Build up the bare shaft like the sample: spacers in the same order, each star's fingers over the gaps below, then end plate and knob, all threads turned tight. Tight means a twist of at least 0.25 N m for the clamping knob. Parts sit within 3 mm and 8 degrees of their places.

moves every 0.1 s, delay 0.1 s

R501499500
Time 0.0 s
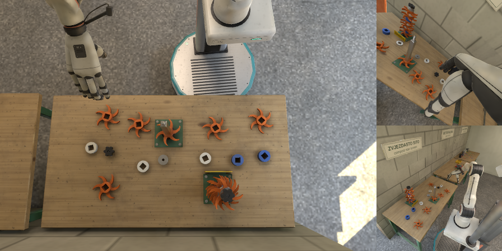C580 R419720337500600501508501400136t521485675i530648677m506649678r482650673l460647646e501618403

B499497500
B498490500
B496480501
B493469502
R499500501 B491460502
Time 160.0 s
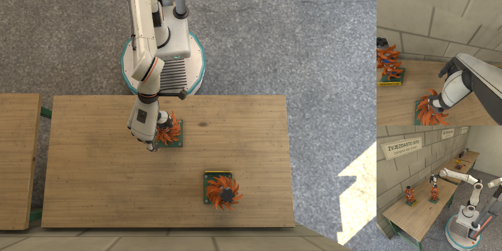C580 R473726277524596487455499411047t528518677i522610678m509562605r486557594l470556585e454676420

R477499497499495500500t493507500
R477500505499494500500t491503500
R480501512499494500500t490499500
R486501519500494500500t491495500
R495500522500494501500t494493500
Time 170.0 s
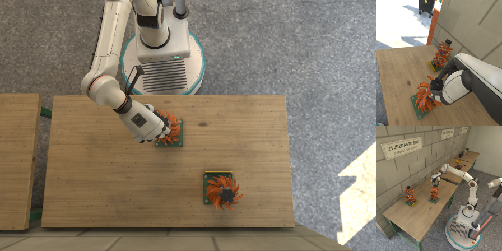C580 R474728292520597515561500421022t522536677i522597678m509562606r486557594l470556585e450678408

Rt502521494i503477493m500500496r500501496l501500497
R500499501500501500500t503532490i505465488m500499495r500500496l501501496
R499499501500507500500t502525493i504473492m500500495r500500496l501501496
R499499502500514500500t502523494i504476493m500500495r500500496l501501496
R498499503500518500500t502520495i503480494m500500495r500500496l501501497
R498499502500519500500t505523494i503476493m500500496r500501496l500501497
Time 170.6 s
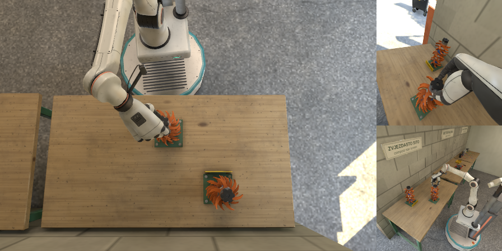C580 R474728292522597512550500413019t519538676i523594678m509562598r486557587l470557579e451677415

R498499502500519501500t506527492i503472490m500500496r500501496l500500497
R498499502499518501500t507531491i504468489m500500496r499501496l500501497
R498499502499511501500t507534489i505465487m500500496r499501496l500501497
Rt507536488i505463486m500501497l500501497
R499499501500501500500t508536488m500501497r500502498l500501498
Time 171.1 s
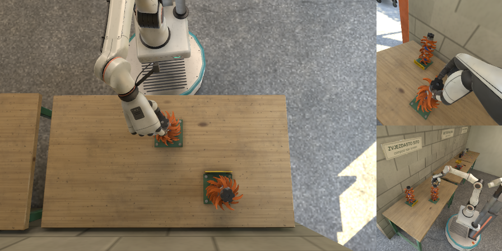C580 R474728292524597506525500403018t519539676i523594678m509562592r486558581l469559574e452676423

Rm500502498
R498499501500502500500
R498499501500508500500r499502499
R498500502500515501500
R498500503500519501500
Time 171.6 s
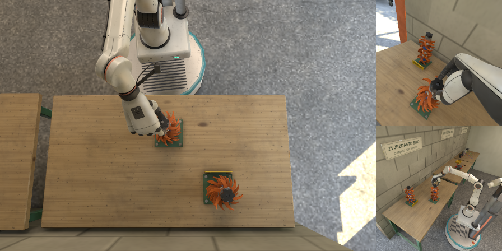C580 R474728292525597505517500401019t520538676i521593678m509564589r486561580l469559572e453675426

R498500503500518501500
R498500502500512500500
hold
hold
R497500502500509501500
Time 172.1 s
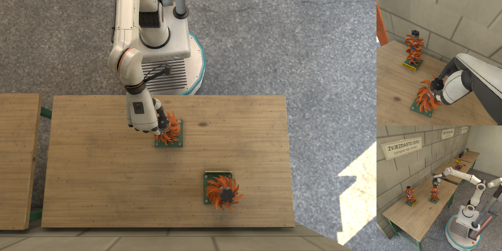C580 R474728292525597499497500400019t518539676i521594678m509564589r485561579l469559572e453675430

R497500503500517501500
R497501503500520501500t511536488i506464486
R495501503501519501500t515535488
R494501503501514501500t519535488
Rt515535489i507462486
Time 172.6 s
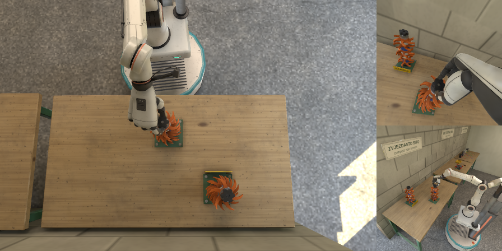C580 R475727292524597494475500403018t509540675i521594678m509564589r485561579l469559572e453675433

hold
R494501502
Rt508526493i499470489
R497500501t502509498i498490497
R497499501t499500500i498501500
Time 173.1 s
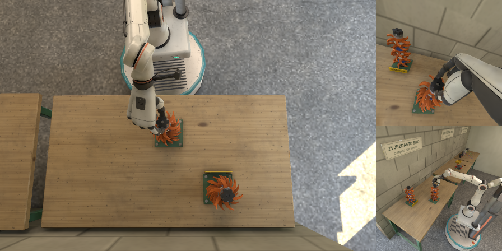C580 R474728293524597493470501405017t512540675i529593679m509564589r485561579l469559572e453675433

Rt500499500i499501500
Rt500498500i499501500
Rt500498500i499502500
Rt503493500i499505499m500499502r500499502l500499502
Rt507488501i498512499m500499508r500500505l500500504
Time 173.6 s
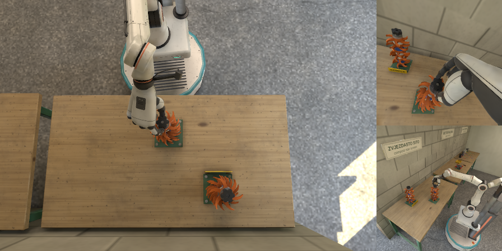C580 R473727293523597493469500405023t511537675i527598679m509564589r485561580l469559572e453675433

R499498502t508484502i495519499m500497511r500499506l500499505
R499489502t506489501i495513499m499498510r501495506l501497508
R499479503t504494501i497504500m499500507r500496506
R499469509i499498500m500501505r500499506l501499503
R498463517m500501503r500501505l501500502
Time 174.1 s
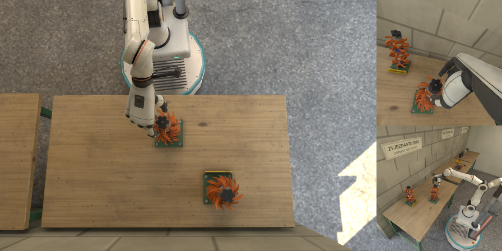C580 R473723293523597493469500405047t520520676i522615678m509561602r486556588l469556581e453675434

R496460525r500500503l501500502
R495459530r500500502
R495461531
R496464530l500499501
R497470525
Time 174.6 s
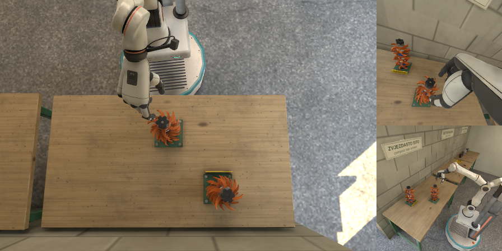C580 R471702306523597492468500405047t521520677i522614678m509562605r486557594l470556584e452676442

R497479517
R498490508l501500500
hold
hold
hold
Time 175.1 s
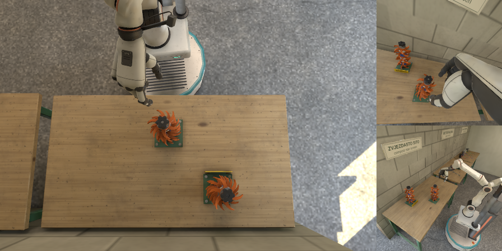C580 R470693314523597492468500405047t521520677i522614678m509562605r486557594l470555585e451676445

hold
hold
hold
hold
hold
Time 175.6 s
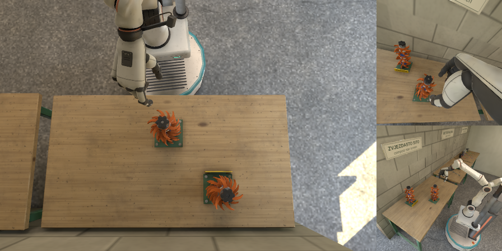C580 R470693314523597493469500405047t521520677i522614678m509562605r486557594l470555585e451676445

hold
hold
hold
hold
hold
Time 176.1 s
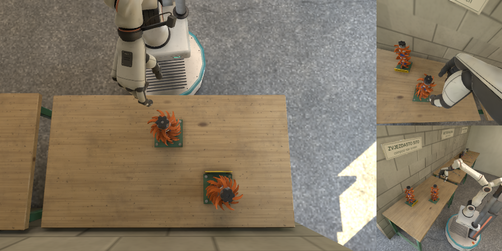C580 R470693314523597493469501405047t521520677i522614678m509562605r486557594l470555585e451676445

done
